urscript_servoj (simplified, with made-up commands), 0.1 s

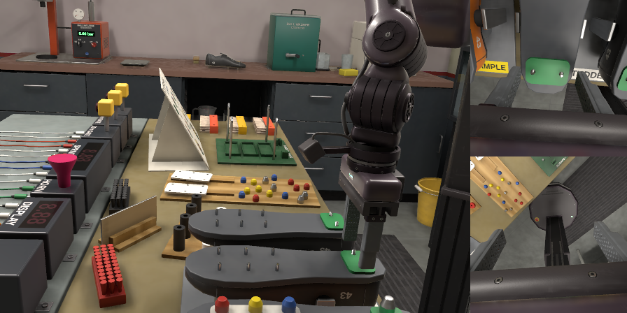R joints 148 11 -101 98 -84 56 174, 376 24 590, 0 0 -100, 0 -100 0, 110. L joints 8 111 -120 87 22 23 128, -51 676 163, 0 0 -100, 63 -77 0, 68. Torso joints 938. Base. Camera -238 1269 487, 54 -78 -32, -81 -58 5
right: servoj([2.5783, 0.1982, -1.7658, 1.7045, -1.4601, 0.9695, 3.0371])
right: rq_move(0)
left: servoj([0.1352, 1.9395, -2.0891, 1.5196, 0.3923, 0.4016, 2.2302])
left: rq_move(98)
set_torso([0.938])
set_base([0.000, 0.000, 0.0000])

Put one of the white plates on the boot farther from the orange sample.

right: servoj([2.5778, 0.1990, -1.7676, 1.7038, -1.4600, 0.9695, 3.0351])
left: servoj([0.0583, 2.0325, -1.9839, 1.6195, 0.3501, 0.4054, 2.2064])
left: rq_move(89)
set_base([0.000, 0.000, 0.0001])
